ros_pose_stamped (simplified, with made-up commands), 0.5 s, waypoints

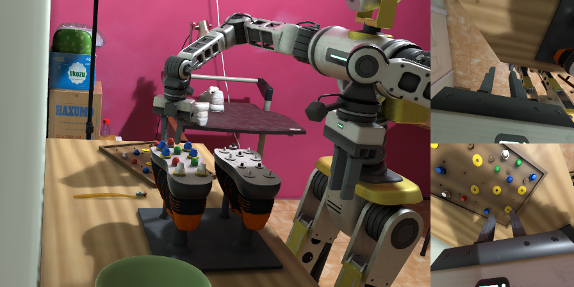R 367 -385 898, 0 0 -100, -83 56 0, 31. L 330 359 1047, 0 0 -100, -14 -99 0, 30. Base. Camera 892 1043 1350, -41 -87 -28, -91 39 12
right_pose: {position: {x: 0.3671, y: -0.3847, z: 0.8985}, orientation: {x: 0.467, y: -0.884, z: 0.000, w: 0.000}}
right_gripper: {position: 0.0312}
left_pose: {position: {x: 0.3299, y: 0.3589, z: 1.0468}, orientation: {x: 0.998, y: -0.071, z: 0.001, w: 0.001}}
left_gripper: {position: 0.0304}
base: {forward: 0.0000, left: 0.0000, turn_left: 0.000}

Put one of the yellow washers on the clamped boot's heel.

right_pose: {position: {x: 0.3713, y: -0.3508, z: 0.8353}, orientation: {x: 0.568, y: -0.823, z: -0.002, w: -0.003}}
left_pose: {position: {x: 0.3300, y: 0.3588, z: 1.0470}, orientation: {x: 0.998, y: -0.071, z: 0.001, w: 0.002}}
base: {forward: -0.0001, left: 0.0000, turn_left: 0.000}
